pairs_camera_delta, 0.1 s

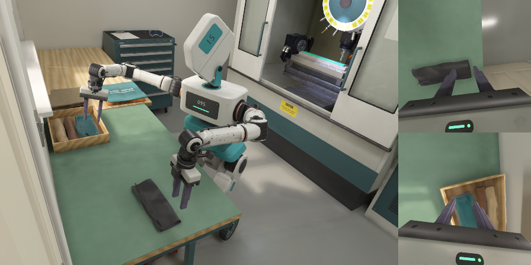R -559 -72 1407, -25 88 41, -95 -15 -27, 53. L -72 247 991, -17 85 50, 51 51 -69, 53. Base. Camera 837, 8 -85 -51

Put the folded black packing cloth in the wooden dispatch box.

R: position x=+38 y=+19 z=-25 rotation rx=-1.1 ry=+7.4 rz=+2.0 | L: position x=-3 y=+4 z=+1 rotation rx=+0.3 ry=+0.2 rz=-0.4 | base forward=+0 left=+0 turn_left=+0.0
